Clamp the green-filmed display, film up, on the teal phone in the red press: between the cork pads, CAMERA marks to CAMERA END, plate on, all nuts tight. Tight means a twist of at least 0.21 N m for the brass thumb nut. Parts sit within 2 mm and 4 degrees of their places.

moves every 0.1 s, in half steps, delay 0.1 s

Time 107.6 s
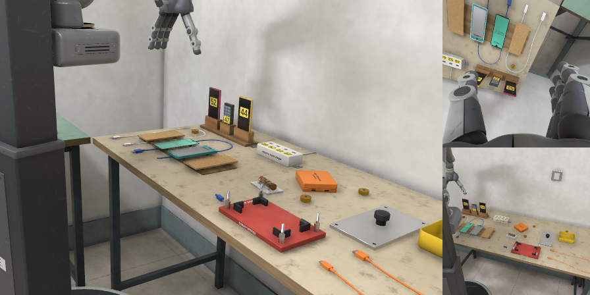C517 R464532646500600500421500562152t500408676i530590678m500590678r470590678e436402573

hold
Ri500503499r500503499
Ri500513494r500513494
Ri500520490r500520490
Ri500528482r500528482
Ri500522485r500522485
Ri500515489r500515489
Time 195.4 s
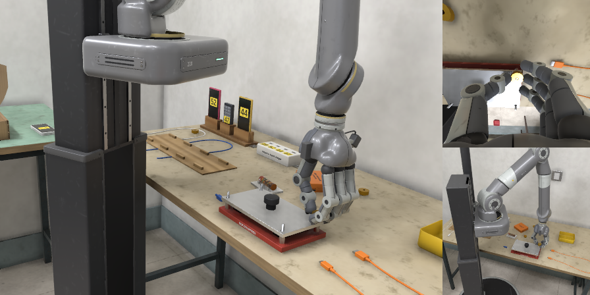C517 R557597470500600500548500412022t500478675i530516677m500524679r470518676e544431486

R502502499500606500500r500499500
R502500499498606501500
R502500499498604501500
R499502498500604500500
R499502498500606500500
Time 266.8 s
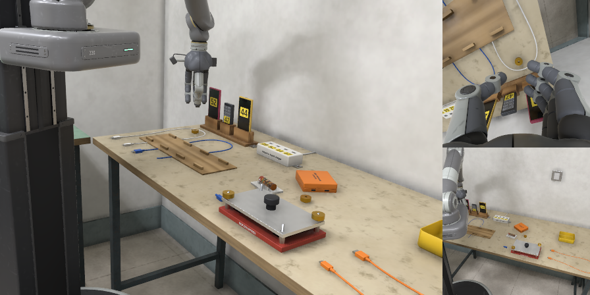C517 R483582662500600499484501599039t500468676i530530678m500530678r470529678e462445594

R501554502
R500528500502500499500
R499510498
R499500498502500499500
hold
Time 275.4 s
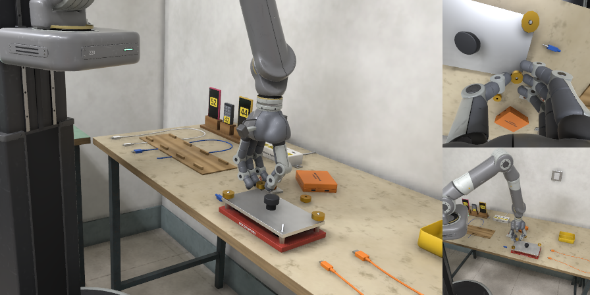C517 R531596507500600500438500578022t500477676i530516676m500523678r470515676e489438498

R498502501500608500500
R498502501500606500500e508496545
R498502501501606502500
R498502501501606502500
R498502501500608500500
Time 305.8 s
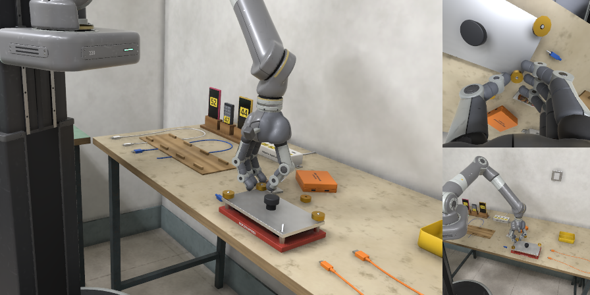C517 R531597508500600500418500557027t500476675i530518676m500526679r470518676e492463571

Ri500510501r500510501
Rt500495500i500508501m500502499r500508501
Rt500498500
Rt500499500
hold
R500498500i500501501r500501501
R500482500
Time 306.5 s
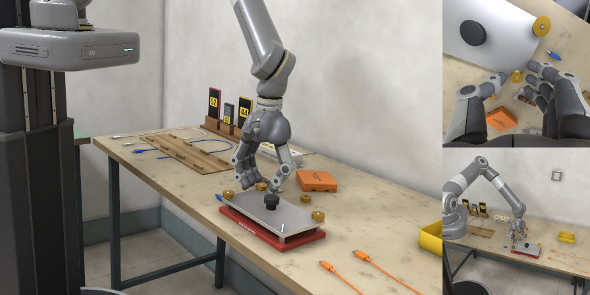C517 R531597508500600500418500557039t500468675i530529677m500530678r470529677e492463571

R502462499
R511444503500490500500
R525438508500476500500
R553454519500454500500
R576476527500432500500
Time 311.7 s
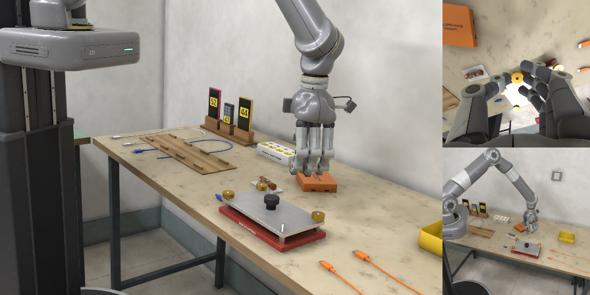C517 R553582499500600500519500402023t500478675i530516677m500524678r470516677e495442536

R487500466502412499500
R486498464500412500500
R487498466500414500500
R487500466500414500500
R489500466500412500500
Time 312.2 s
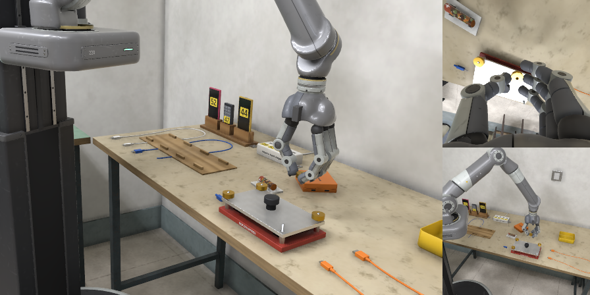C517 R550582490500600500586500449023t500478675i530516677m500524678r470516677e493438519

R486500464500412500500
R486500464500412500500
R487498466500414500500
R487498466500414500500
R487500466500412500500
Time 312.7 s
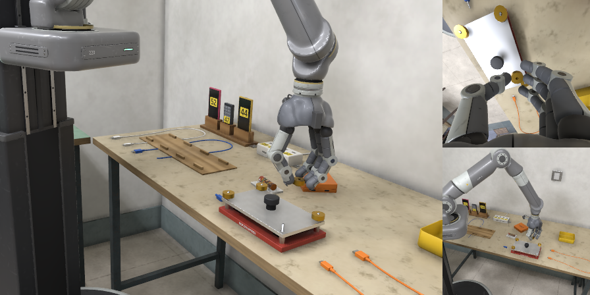C517 R546582480500600500595500531023t500478675i530516677m500524678r470516677e489435503

R488500464500412500500
R488500464500412500500
R487500466500414500500m500492498e481504453
R487500466500414500500e480504456
R487500466500412500500e479506452
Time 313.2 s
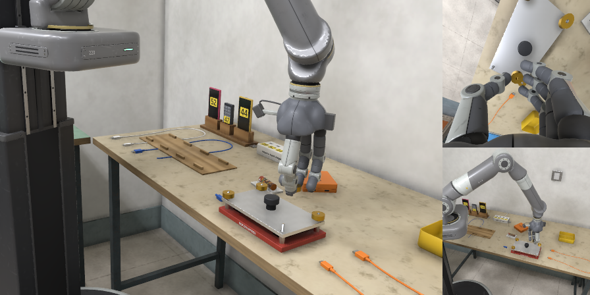C517 R543582470500600500540500592023t500478675i530516677m500524678r470516677e484436488

R489500466500412500500
R487504466500412500500
R487508466500414500500
R489514466500416500500
R490520470500424500500
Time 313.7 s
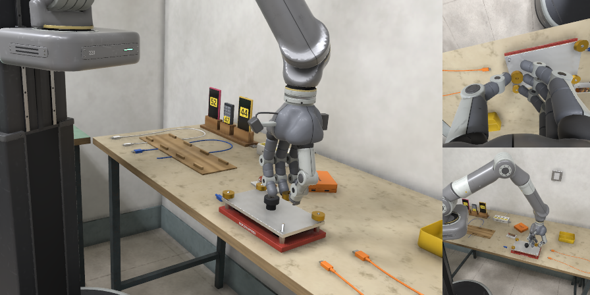C517 R539583461500600500457500591023t500478675i530516677m500524678r470516677e477438474

R492530477500440500500
R494536485500460500500
R496532493500478500500
hold
R500502500
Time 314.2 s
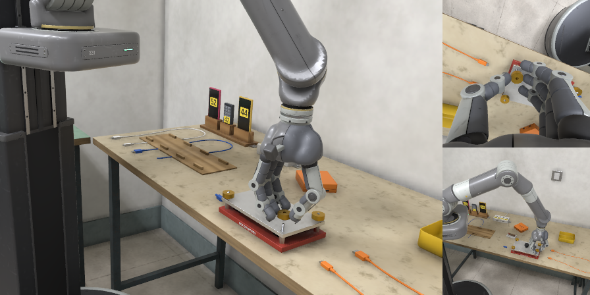C517 R537591455500600500419499559023t500478675i530516677m500524678r470516677e475446466

hold
hold
R499504498
R500508500
R500508500500498500500
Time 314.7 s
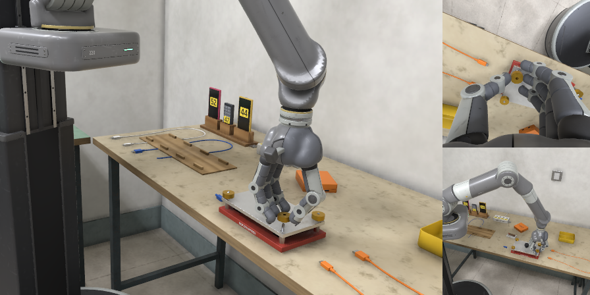C517 R537592455500600500419500559023t500478675i530516677m500524678r470516677e476446466

R500506500
R498504501
R498504501
R500504500
hold
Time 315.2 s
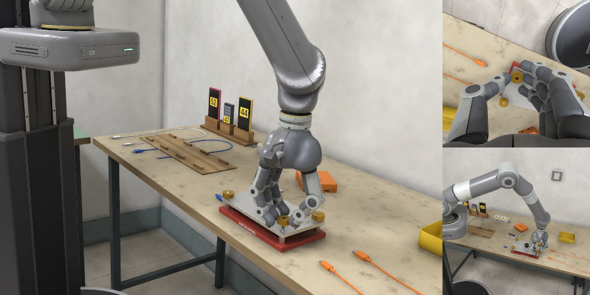C517 R537594455500600500419500558023t500478675i530516677m500524678r470516677e476447465

hold
hold
R500504500t500506498i500499500m500490497r500499500
R500510500i500498500r500498500
R500512500t500507498
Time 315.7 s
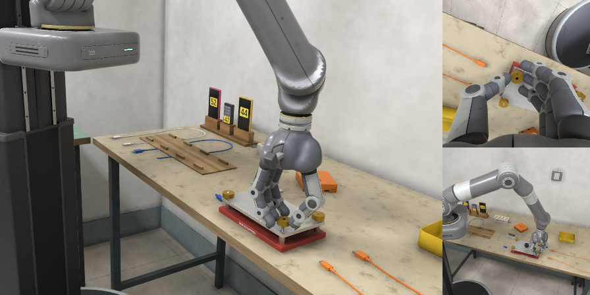C517 R537594455500600500419500558023t500478675i530516677m500524678r470516677e476448465

R500510500500508500500
R500504500500546500500
R498502501500586500500m500490497
R498502501500604500500
R498502501500606500500e523488539
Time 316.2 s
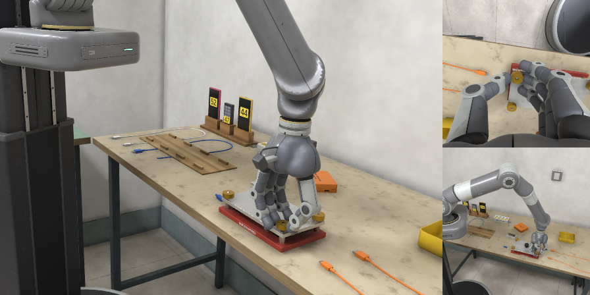C517 R537596455500600500443499582022t500478675i530514677m500523678r470515677e479448468

R498502501498606501500
R498502501498606501500
R498502501500604500500
R498500501500604500500
R498502501500606500500
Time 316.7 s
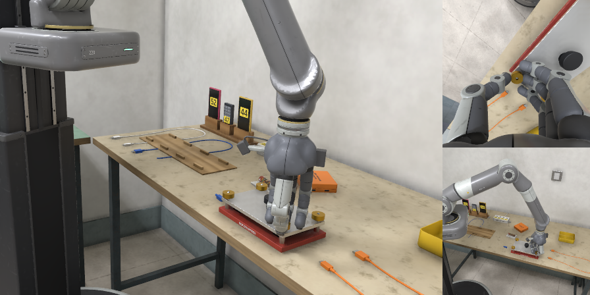C517 R536596455500600500540500591022t500478675i530514677m500523678r470514677e485446478

R501502502500606500500
R501500502500604500500
R501502502500604500500
R501502502500606500500
R501500502501606502500e523508548
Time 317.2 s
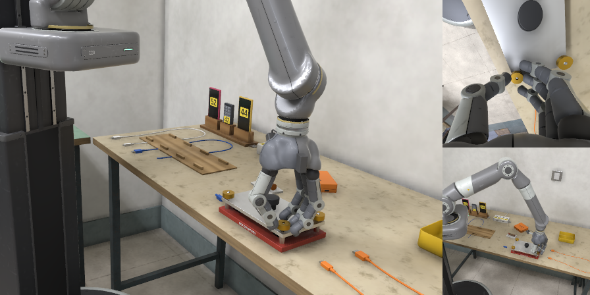C517 R536596456500600500599500513022t500478675i530514677m500523678r470514677e490446488

R500502500501604502500
R500502500500604500500
R501502502500606500500
R502502501500606500500
R502502499500606500500
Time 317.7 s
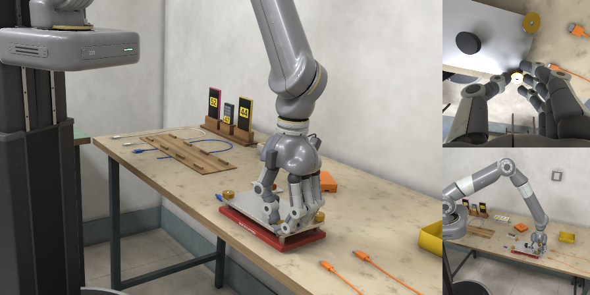C517 R536596456500600500563500422022t500478675i530514677m500523678r470514677e496448499

R500502500500606500500
R502502499501604502500e520526552
R502502499501604502500
R502502499498606501500
R500502500498606501500
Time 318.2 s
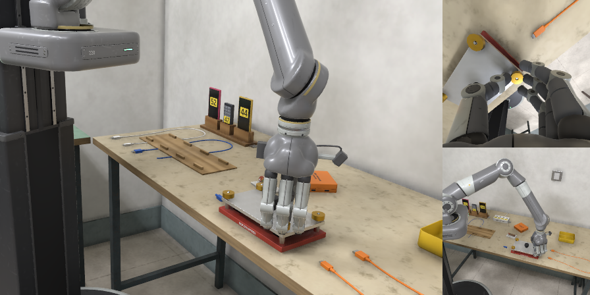C517 R537596456500600501467501406022t500478675i530514677m500523678r470514677e501455512

R499502498500604500500
R499502498500604500500
R499502498500606500500
R499502498500606500500
R499502498500606500500
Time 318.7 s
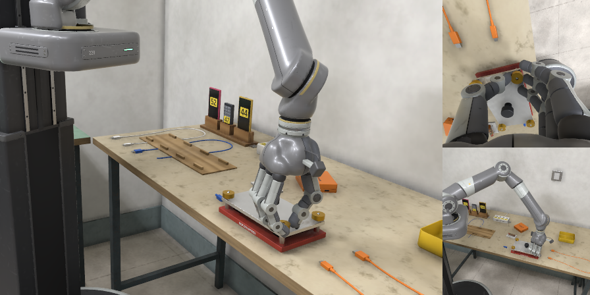C517 R537596456500600500402500479022t500478675i530514677m500523678r470514677e505463523

R499502498500606500500e508542537
R499502498500606500500
R498502499500604500500
R498502499500604500500
R498502501500598500500
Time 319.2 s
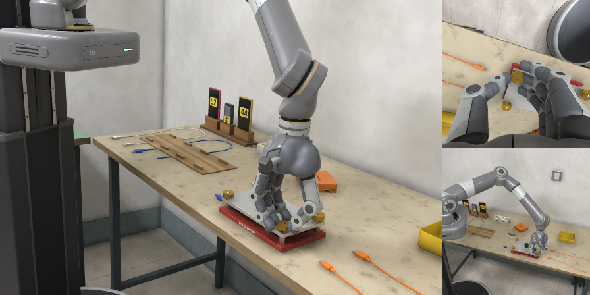C517 R537596455500600500431500572022t500478675i530514677m500524678r470514677e507473533

R500502500500560500500
R500500500500520500500
hold
hold
R500502500500494500500t500505499m500492498
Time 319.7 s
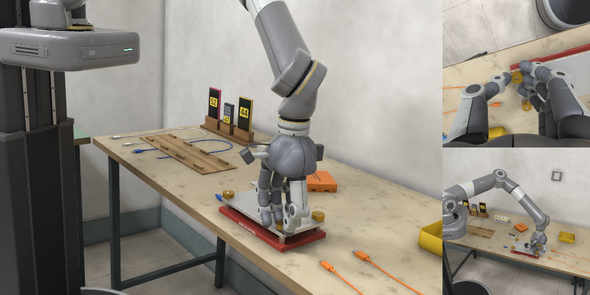C517 R537596455500600500472500596022t500478675i530514677m500524678r470514677e507478536

R500502500500486500500t500502500m500497500
R500502500500468500500t500499500i500501500m500501500r500501500
R502502499500450500500t500498500i500503500m500502500r500503500e500490492
R502500499500426500500t500497500i500504500m500503500r500504500
R500500500500406500500t500496499i500505500m500504499r500505500
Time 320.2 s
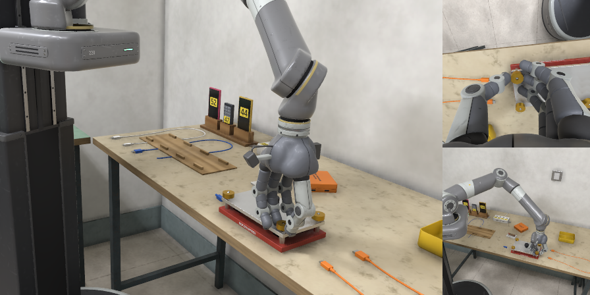C517 R537597455500600500450500587026t500476676i530515677m500525678r470515677e507476534

R500500500500400500500t500494500i500510501m500507500r500510501
R501500502500400500500i500510501m500504500r500510501
R501498502500398500500m500499500
R501498502500398500500t500498500m500498500
R501500502500398500500m500498500
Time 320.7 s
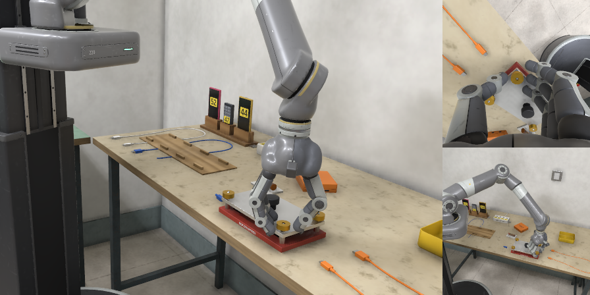C517 R537597456500600500401500510037t500471676i530526678m500531678r470526678e506466527

R498500501500398500500i500501500e492472469
R498498501500400500500
R499500502500400500500r500501500
R498500501500398500500
R498498501500398500500
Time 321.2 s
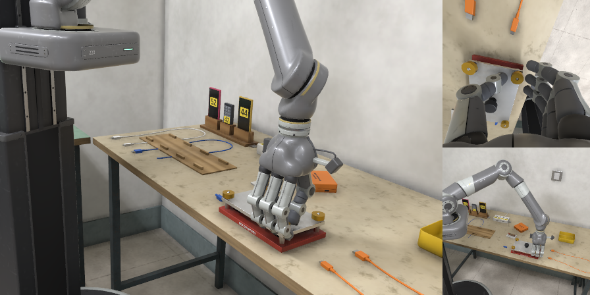C517 R537597456500600500436500423036t500470676i530528678m500529678r470528678e503458517

R498498501500398500500
R498500501500400500500
R498500499500400500500
R498500499501400502500
R498498499501400502500
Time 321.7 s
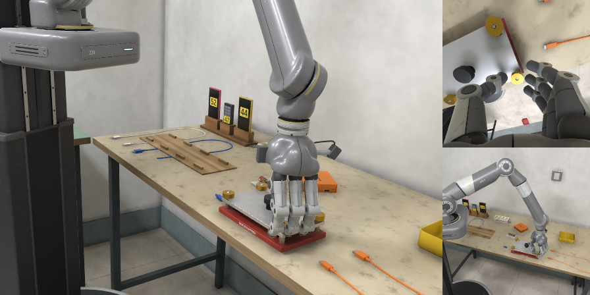C517 R536597456500600500529500404036t500470676i530528678m500529678r470529678e498450505

R498500499502398499500
R498500499502398499500
R499498498500400500500
R500500500500400500500e485494467
R499500498500398500500
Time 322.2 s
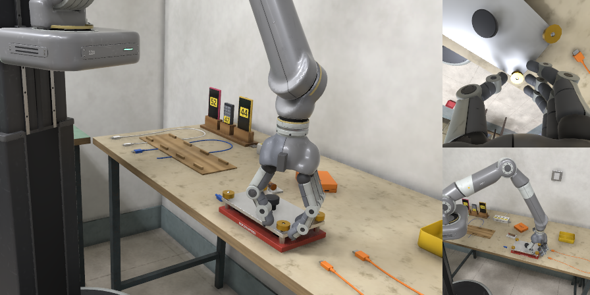C517 R536596456500600500596500471036t500470676i530528678m500529678r470529678e493447493

R499500498500398500500
R499500498500400500500
R501500498500400500500
R502500499500400500500
R502500499500400500500
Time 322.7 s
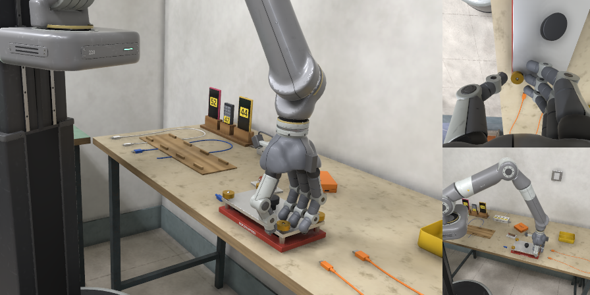C517 R536597455500600500577500564036t500470676i530528678m500529678r470529678e487446482

R502500499500400500500
R502500499500398500500e481506468
R500500500500400500500
R500500500501400502500
R500500500501400502500
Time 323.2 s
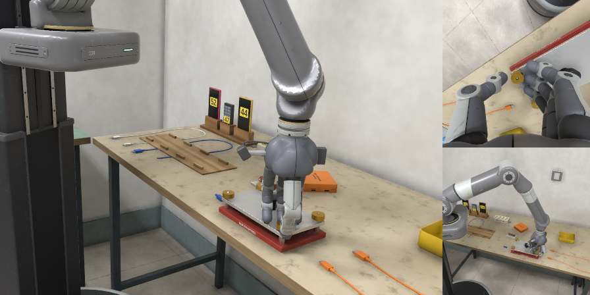C517 R537597455500600500490500599036t500470676i530528678m500529678r470529678e482447473

R501500502502400499500
R502500501502406499500e484508473
R502500499500442500500
hold
R500500500
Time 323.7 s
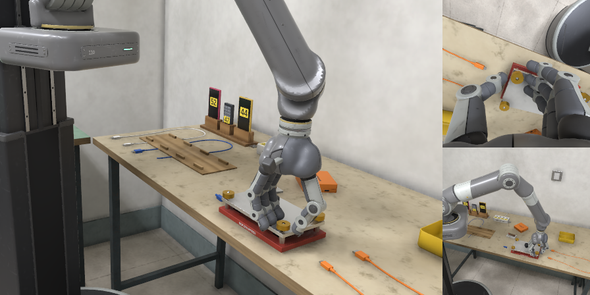C517 R537597455500600500419500559036t500470676i530528678m500529678r470529678e478449466

hold
R498500501500500500500t500504500i500497500m500496500r500497500
R500500500t500512500i500489500m500488500r500489500
Rm500488500
Rt500507500i500494500m500498500r500493500
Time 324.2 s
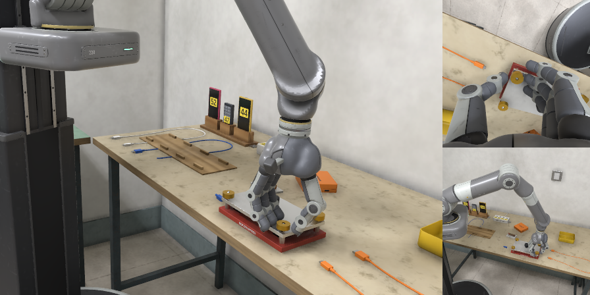C517 R537597455500600500419500558029t500473676i530525678m500525678r470526678e478449466

Rt500499499i500503500m500499498r500503500
Rt500502497i500504499m500496497r500504499
R500500500500508500500t500505497i500501499m500494498r500502499
R498500501500546500500m500494498
R498500499500586500500t500507498i500497499m500492498r500497499
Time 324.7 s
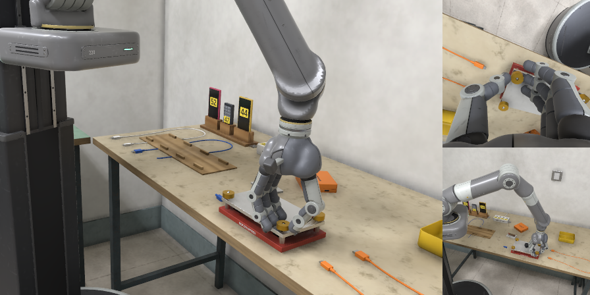C517 R537597455500600500420500560024t500477675i530522677m500525678r470522677e478449466

R498498501500602500500
R498498501500604500500i500498500
R498500501500606500500
R498500501500606500500r500499500
R498498501498606501500i500499500
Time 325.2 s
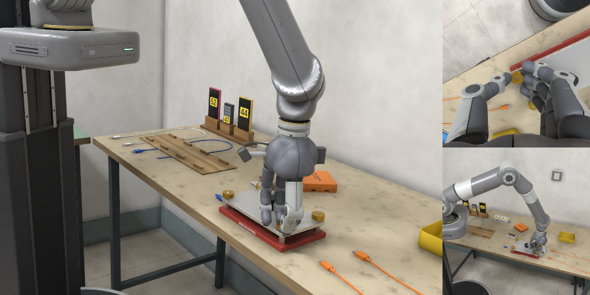C517 R536597455500600501501499600023t500478675i530519677m500524678r470520676e482447473

R498498501498606501500m500492498e525494545
R499500502500606500500
R501500502500606500500
R501500502500604500500t500507498r500499500
R501500502500604500500
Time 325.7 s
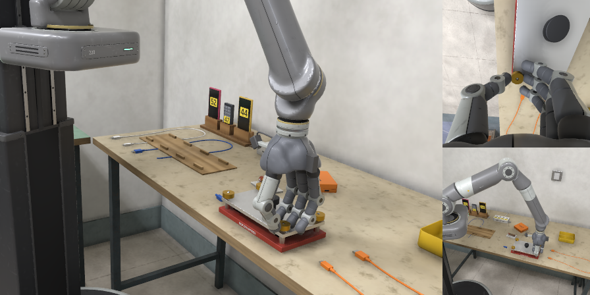C517 R536597455500600500586500551022t500478675i530518677m500524678r470519676e488446484

R501500502500606500500
R501500502500606500500i500499500m500492498e523508548
R501500502500606500500
R501500502501604502500m500491498
R502500499501604502500
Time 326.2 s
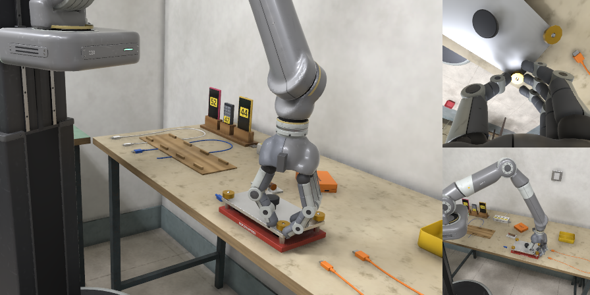C517 R536597456500600500588500453022t500478675i530518677m500524678r470518676e494447495

R502500499500606500500
R502500499498604501500
R500500500498604501500
R502500499500606500500
R502500499500606500500
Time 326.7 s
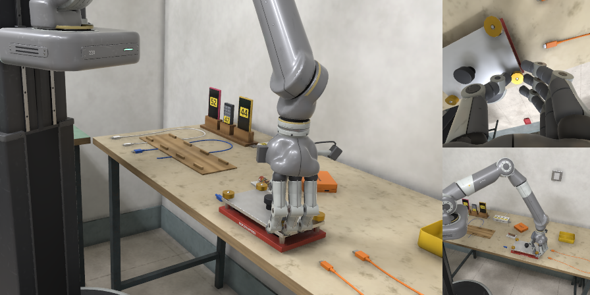C517 R536597456500600500507500400022t500478675i530518677m500524679r470518676e499452508

R502500499500604500500e517532549
R500500500500604500500
R499500498500606500500
R499502498500606500500
R499502498500606500500
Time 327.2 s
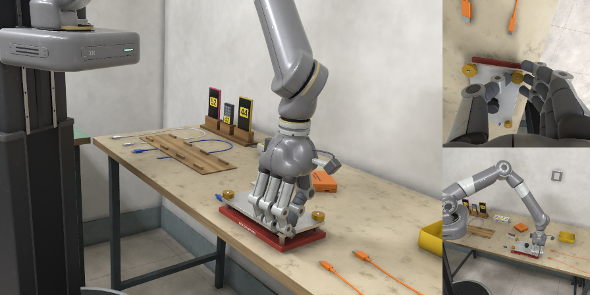C517 R537597456500600500418500442022t500478675i530518677m500524679r470518676e504460520

R499500498500604500500
R499500498500604500500
R499500498501606502500
R499500498501606502500
R498500499500606500500e505542534
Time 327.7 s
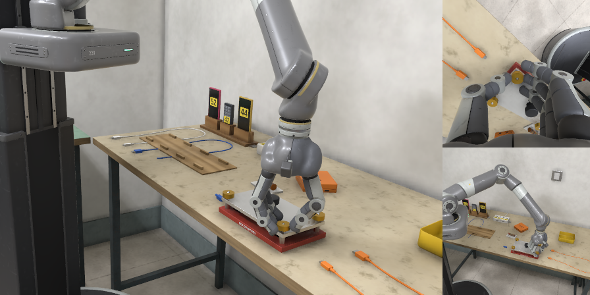C517 R537597455500600500408500539022t500478675i530518677m500524679r470518676e506470529

R498500499498606501500
R498502501498598501500
R500500500500560500500
R500500500
hold
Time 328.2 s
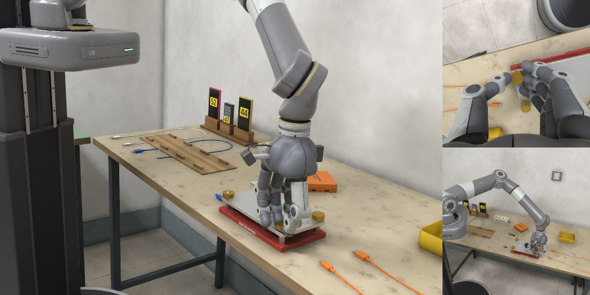C517 R537597455500600500471500596022t500478675i530518677m500524679r470518676e507479536

hold
R500500500500494500500t500505498m500493498r500499500
R500500500500486500500t500502499m500497499r500499500
R500500500500470500500t500499500i500501500m500501500r500501500
R501500502500450500500t500498500i500503500m500502500r500503500
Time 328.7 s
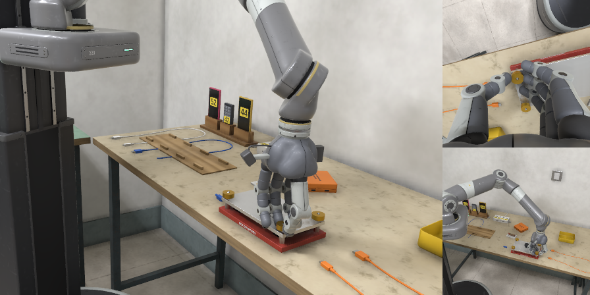C517 R537597455500600500467500594023t500478675i530518677m500525679r470518676e507479535

R501500502500426500500t500497500i500504500m500503500r500505500
R500500500500408500500t500496500i500505500m500504500r500505500
R501500502499400498500t500493500i500507501m500504500r500506501e498470476
R501500502500398500500t500494500i500507501m500503499r500506501
R501500502500398500500m500501499r500505501
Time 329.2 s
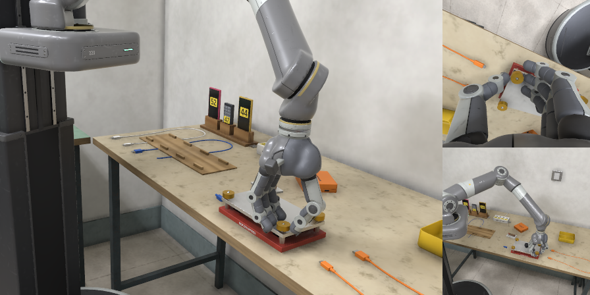C517 R537597455500600500412500548032t500473675i530523677m500528679r470523676e506471530

R500500500500398500500r500503501
R500498500500398500500m500499500r500502501
R499498502500398500500
R499498502500398500500
R498500501500400500500
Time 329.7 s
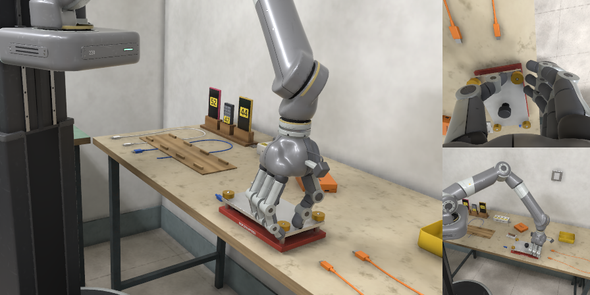C517 R537597456500600500412500453036t500469675i530528678m500529678r470528678e504461521

R498500501500400500500
R498500501502398499500e488476462
R498498501502398499500
R498498501500400500500
R498500499500400500500
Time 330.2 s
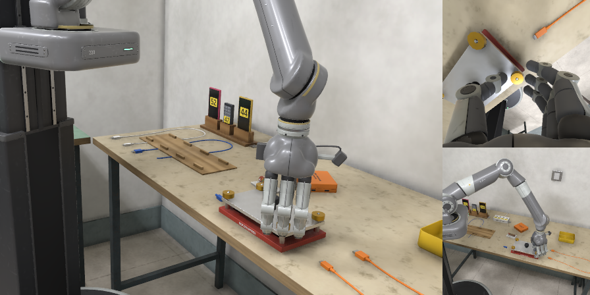C517 R537597456500600500490500400036t500469675i530528678m500529678r470528678e500453510

R498500499500400500500
R498500499500398500500
R498498501500398500500
R498500501500400500500
R499500498500400500500
